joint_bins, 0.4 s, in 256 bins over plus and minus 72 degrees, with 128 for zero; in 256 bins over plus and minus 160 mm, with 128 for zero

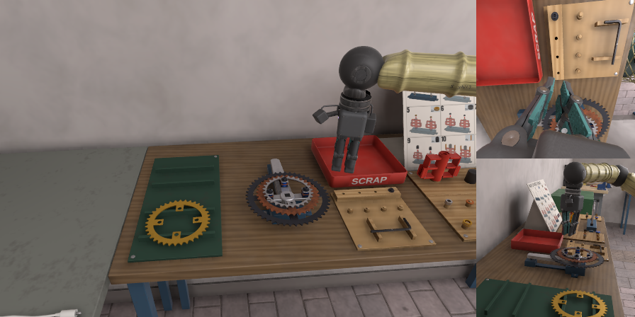R joints 123 45 72 106 113 90 -1, 695 -177 113, 0 0 -100, -85 52 0, 15. Torso joints 431. Camera 119 229 558, 81 -20 -55, -25 -97 -2

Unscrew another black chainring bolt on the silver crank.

133 117 121 125 134 120 205 34 129
